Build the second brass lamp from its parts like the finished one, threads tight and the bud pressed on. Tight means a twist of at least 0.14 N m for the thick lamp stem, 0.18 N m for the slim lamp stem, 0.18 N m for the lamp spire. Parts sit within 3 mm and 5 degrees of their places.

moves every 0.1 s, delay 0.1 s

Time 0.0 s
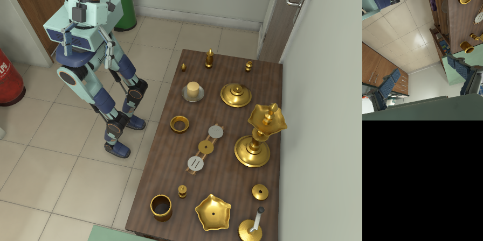C558 R427655402482588456592500461138e386551488

hold
R502501500
R508504501500500498500
R519508504501501495500
R530514508501501493500e511498490
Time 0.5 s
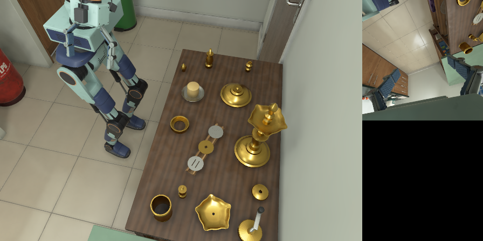C558 R430656403484588456592498461138e387551487

R540518511502501491500e515498487
R548522516503502489500e522498488
R552523521503504487500e525498490
R555524525503505486500e527498493
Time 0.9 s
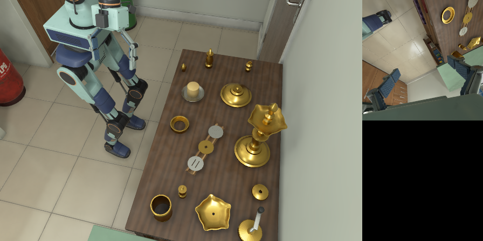C558 R448665409494591459590487458138e395550483

R555524529504505485500e530499496
R551522531504505486500
R546519531504505487500
R541516530504505488500
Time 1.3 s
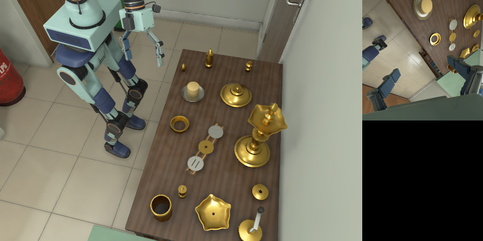C558 R470674422509593463581472449138e409549481

R534513526504504489500e520502508
R526510522503503491500
R519506517502502493500
R509503508
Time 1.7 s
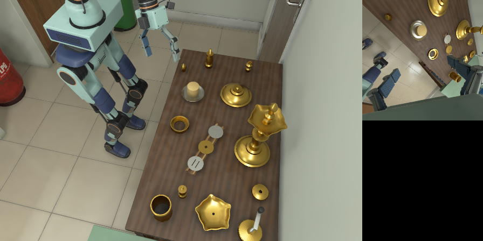C558 R485680433520592466573463442138e420550485

R503501503
R501500501501500499500
hold
R500500500500500500500
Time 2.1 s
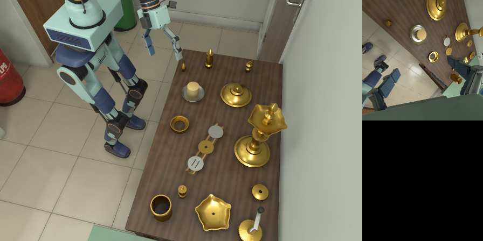C558 R486680434522592467572462442138e420550486

hold
R505500503500500499500
R518501510501501496500
R535503523503502493500
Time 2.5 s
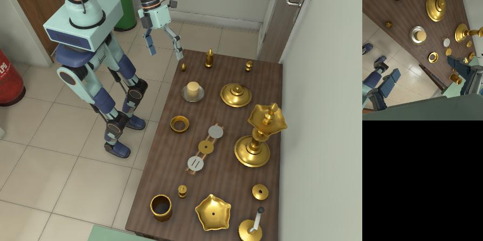C558 R487680435523592467571461441138e420550486

R551506538505503490500
R561509553508504487500
R566514570512505485500
R566520587517506485500
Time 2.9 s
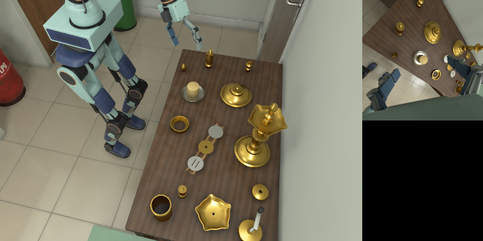C558 R514684458538589476558457432138e435555494

R561525601521507486500
R549526607524508488500
R537526609525508490500
R524524601525508493500
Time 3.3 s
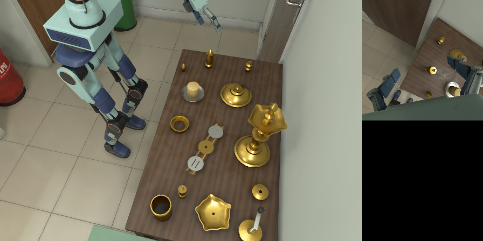C558 R536696504551586498542473413138e450564504

R513521587523508496500
R506515567519507498500e518515504
R502509546514504499500e513510501
R500504524508502500500e508505497
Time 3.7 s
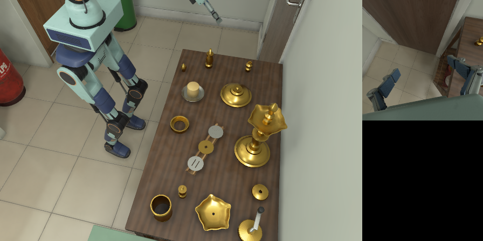C558 R539703534555582515531497405138e458571509

R500501507e504501494
Re502500495
R500500500
hold
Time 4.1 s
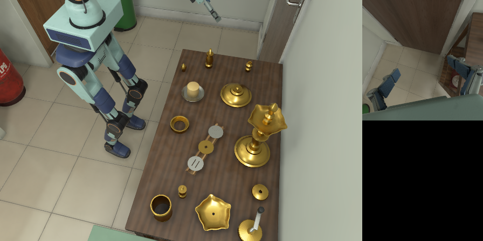C558 R539703536555582517530500405138e459571508

R500499500500499500460
R500495500500499500460
R499491500501500500460
R499490500501500500460
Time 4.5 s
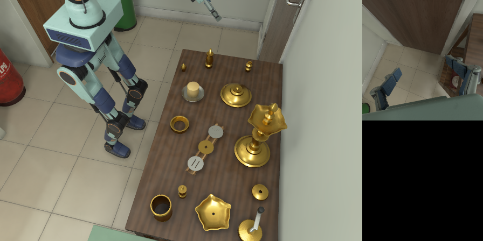C558 R539702536555582518531500405127e458570508

R500490499500500500460
R500490500500500500463
R500492500
hold
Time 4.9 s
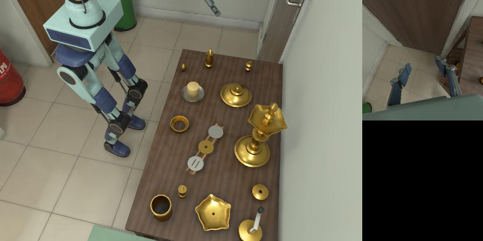C558 R539697536555582518531501405069e455567506

hold
hold
hold
B501496500
B502492500
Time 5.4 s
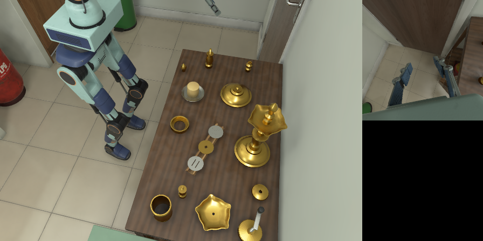C558 R539697536555582518531500405070e455567505

B503487500
B504482500
B505478500
B505475500
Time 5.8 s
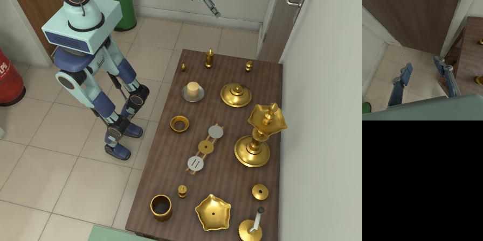C558 R538697531555582518531500405069e454567500

B506471501
B507468501
B507467500
B507465500
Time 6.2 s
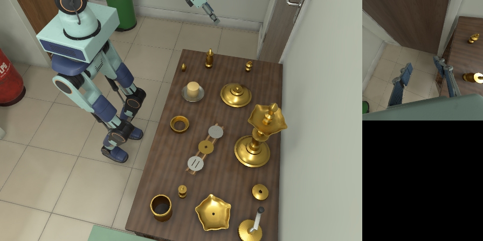C558 R536697518555582518531500405069e452567488

B508464500
B508463501
B508464501
B507465500
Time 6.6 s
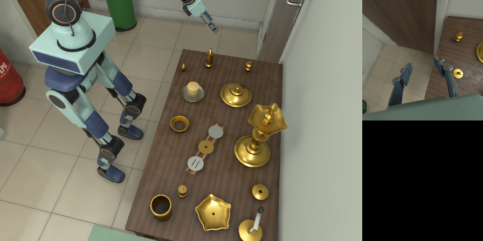C558 R534697502555582518531501405069e450567472

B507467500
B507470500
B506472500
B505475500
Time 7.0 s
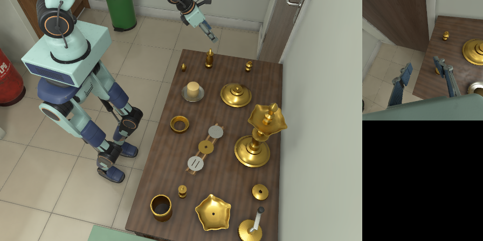C558 R532697485555582518531501405069e448567453

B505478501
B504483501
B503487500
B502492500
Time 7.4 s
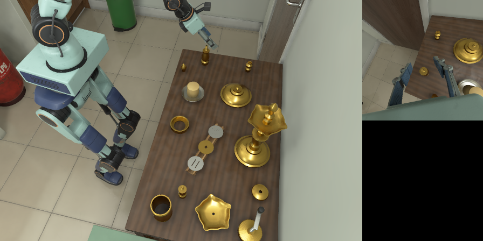C558 R531697476554582519531501405069e447567445

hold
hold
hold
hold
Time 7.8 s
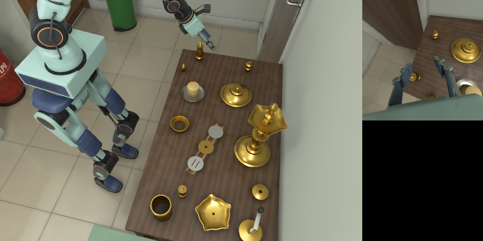C558 R531697475554582519532501405069e447567445

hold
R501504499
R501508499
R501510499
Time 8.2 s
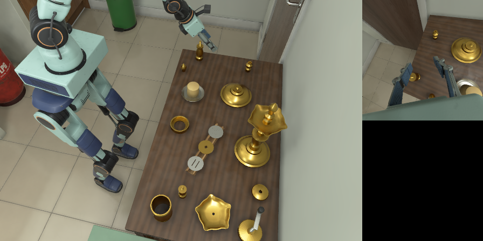C558 R531699475554582518531500405069e448568445

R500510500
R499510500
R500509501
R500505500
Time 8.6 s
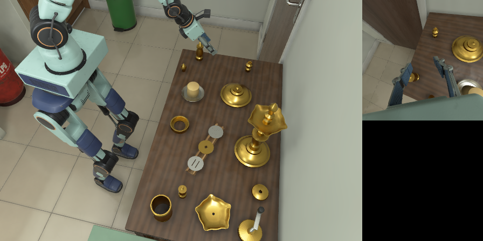C558 R531703475554582518531500405070e451570445

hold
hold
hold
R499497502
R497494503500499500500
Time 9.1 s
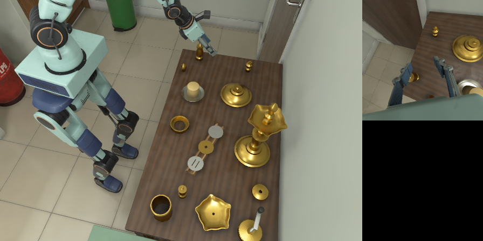C558 R531704475555582518531500405069e452571445

R493493507500498500500
R490494511500497500500
R487496514500496500500
R485499515500496500500
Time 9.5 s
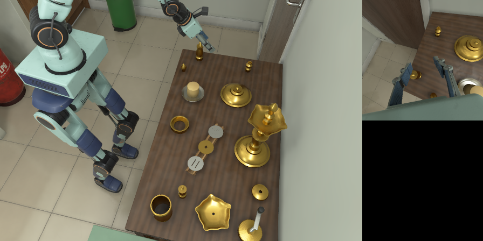C558 R528701478554582520534501406069e449569446

R485503516500496500500
R487505516500496500500
R490507511
R493507507
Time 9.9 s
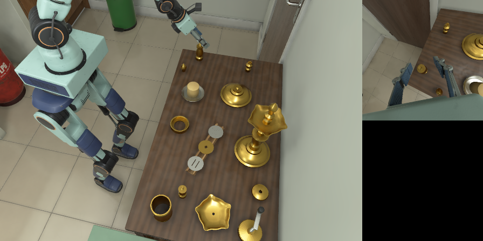C558 R522702484553582523540500408069e447568448

R497504503501499500500
R499502501
hold
hold
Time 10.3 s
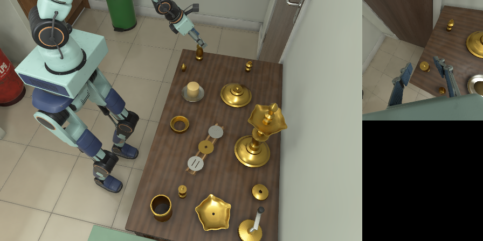C558 R520704486552582525541501409069e448569449

hold
hold
R500504500
R501511500
R502520501
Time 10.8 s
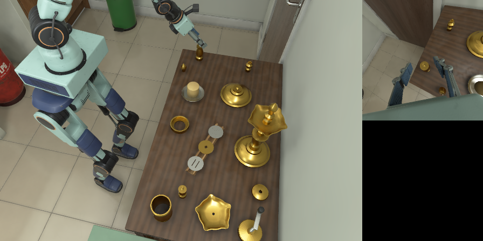C558 R520704486552582525541501409069e448569449

R502527501
R502530501
R501530501
R501526501
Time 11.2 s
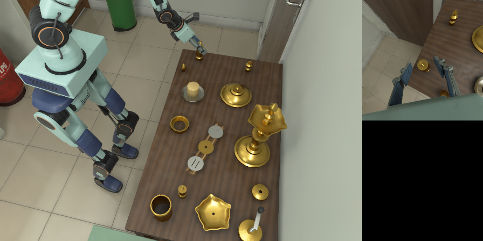C558 R521715486552582525541501409070e456577451

R501520501
R500512500
R500507500
hold
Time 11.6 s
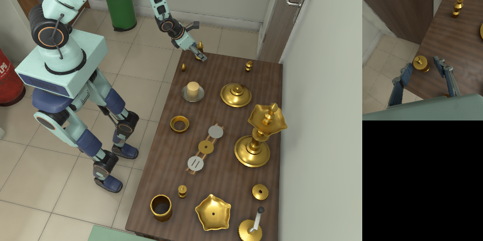C558 R521724487552582524541501409070e461584453

hold
hold
R500500500500500500460
R500500500500500500460
R500500500500500500460
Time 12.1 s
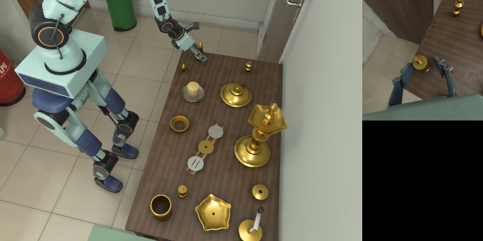C558 R521725487552582525541501409069e462584454

R500500500500500500460
R500500500500500500460
R500500500500500500463
hold
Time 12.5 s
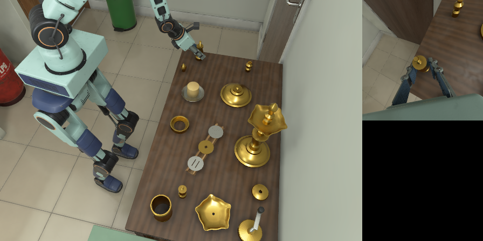C558 R521725487552582525541501409036e462584453

hold
hold
hold
R500496500
R500491499
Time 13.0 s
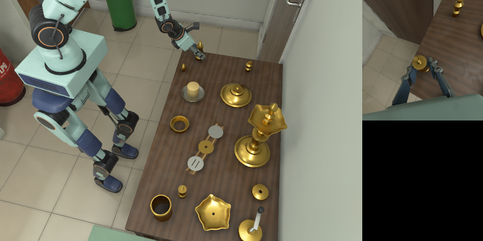C558 R521725487552582525541501409035e462584453

R504485495500501500500
R507483490500502500500
R512482482500504500500
R516480473500506500500
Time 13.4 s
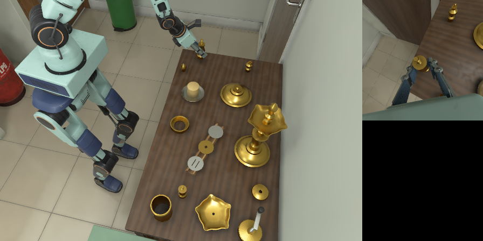C558 R524719484552582523539501408035e459581451

R522482465500507500500
R528486457500509500500
R530489453500510500500
R529490453500509500500
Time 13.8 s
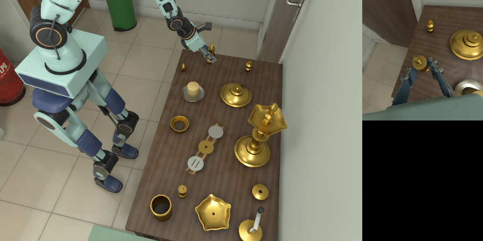C558 R536712465554582516526501403035e459577440

R530490453499510500500
R530490453499510499500
R528490455500509499500
R527490455500509499500
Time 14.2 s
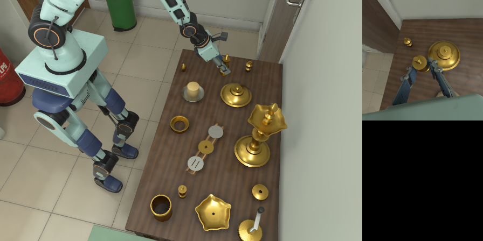C558 R550708445556583507512501401035e462578432

R524491462500508498500
R519493471500507498500
R512495479500505499500
R508496486500503499500
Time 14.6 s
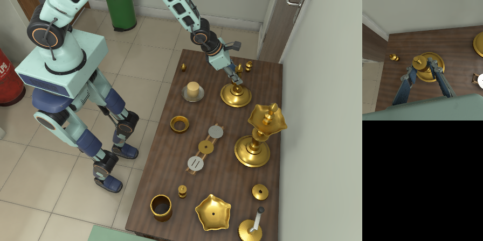C558 R558706432557582502502501400035e464579428

R504497493
hold
hold
hold
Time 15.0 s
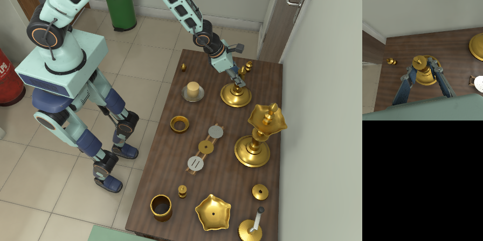C558 R560706430558581501500501400035e464580427

hold
R499499501
R499502502
R499504502
R499504501
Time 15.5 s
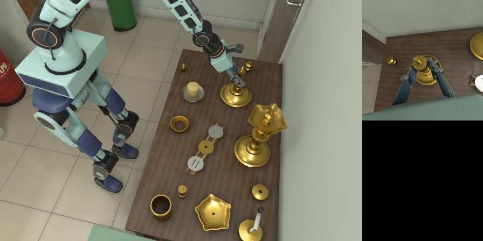C558 R560707430558582501501501400035e464580427

R499504500
R499504500
R500504500
R500503500
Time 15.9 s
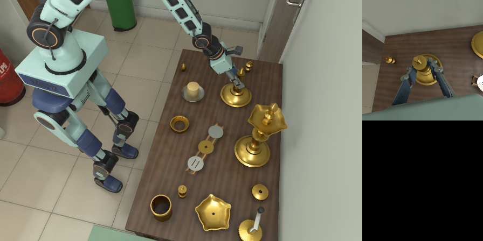C558 R560709430558581501501501400035e466582427

R499503500
R499504500500500501500
R499506500
R499504500
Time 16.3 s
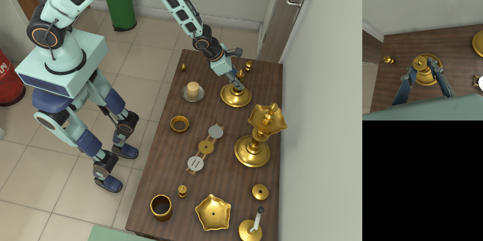C558 R560711430558582501500501400036e467583427

R499498500500500500500
hold
hold
hold
hold
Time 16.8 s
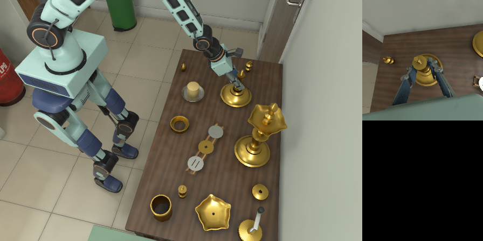C558 R560711430558582501500501400035e467583427

hold
R498500501500500500516
hold
hold
hold
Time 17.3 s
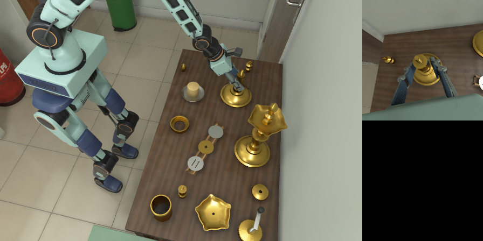C558 R560711430558582501500501400052e467583427

hold
R500500500497496503500
R500500500494490507500
R501500500490481513500
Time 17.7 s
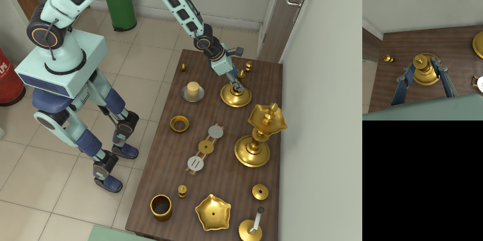C558 R560711430554584501508497400052e467584428

R501500498486473518500
R501499498486467521500
R501500498487463522500
R500500497491464522500
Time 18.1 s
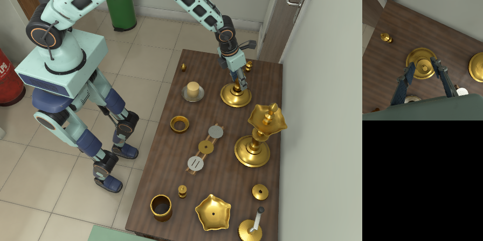C558 R560711430525597501556487418052e472591421

R499500499494466520500
R500500499497474515500
R500500499499483510479
R499500499500494505500
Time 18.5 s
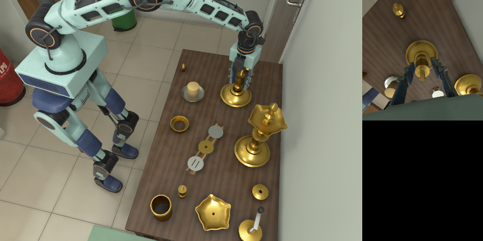C558 R560710430502600501584499446052e479603418

R499500500500505502500
R500500501500523500500
R501501501500540500500
R501501501500547500500
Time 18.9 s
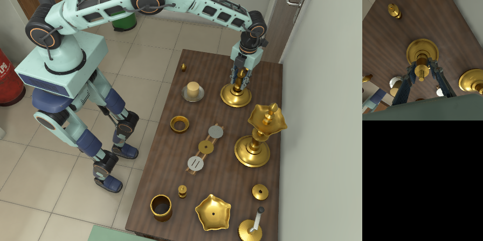C558 R560710430499600501565501424036e480606420

R502501500500550500500
R502501499501550500500
R503501499501550499500
R503501498500550500500
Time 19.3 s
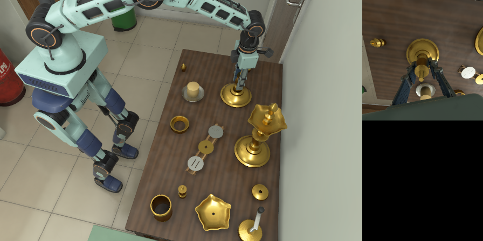C558 R559710430500600501496501400036e479605425

R503501497500551500500
R503501497500550499500
R502501496500549499500
R502501495500549500500
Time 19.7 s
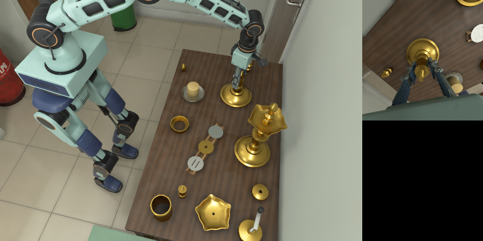C558 R560710431501600501436501423036e479605429

R501501494500550500500
R501501494499551500500
R500501494499550500500
R499502493499550500500
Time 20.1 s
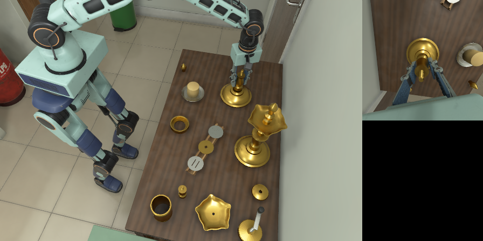C558 R560710431501600501401501488036e479605434

R498502493500551501500
R497502493500550501500
R496502493499550501500
R495502494499550502500
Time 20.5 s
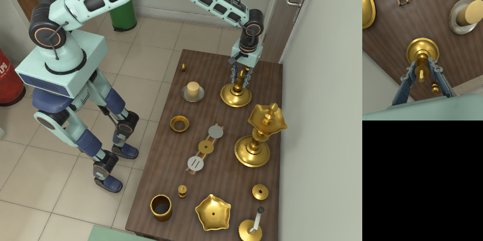C558 R561710431502600500425502566036e479607439

R495502494500548502500
R494502495500531502500
R494502495500512502500
hold
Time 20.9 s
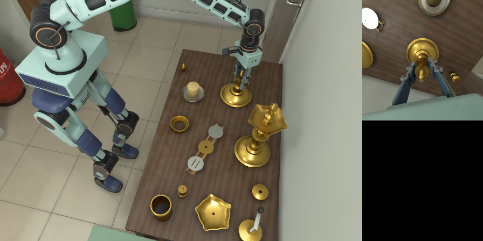C558 R562710431501600499462502592036e479609442

R493502496500501501500
hold
hold
R499499500500500500500
hold
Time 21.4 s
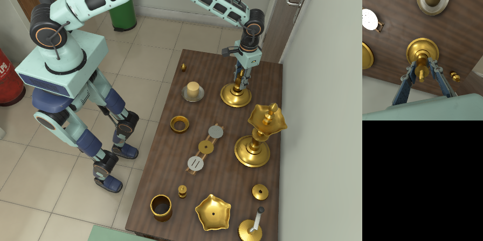C558 R562710431502600499462502593036e479609442

hold
hold
R500500500
hold
hold
